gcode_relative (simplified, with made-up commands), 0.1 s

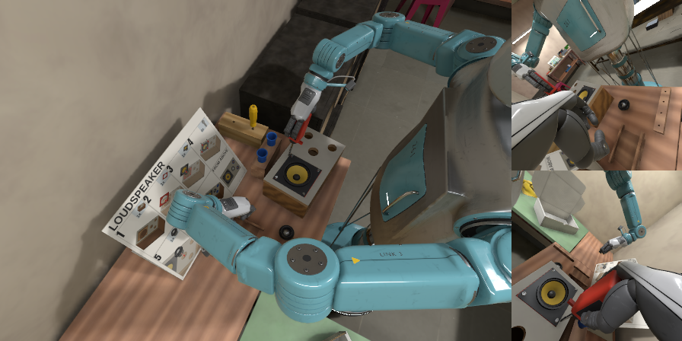R 415 -105 1070, 8 5 -100, 32 94 8, 35, tips 15 19 124, 20 69 125, 4 70 125. L 501 201 1004, 0 0 -100, 63 78 0, 5, tips 17 -33 107, 18 -61 108, 6 -44 74. Base. Camera 378 436 1734, 15 -48 -87, -95 -30 0

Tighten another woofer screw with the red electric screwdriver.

T1 G91 G1 X0.0 Y0.0 Z0.0 A0.0 B0.0 C0.0 S20.4
T2 G91 G1 X0.0 Y0.0 Z0.0 A0.0 B0.0 C0.0 S4.4
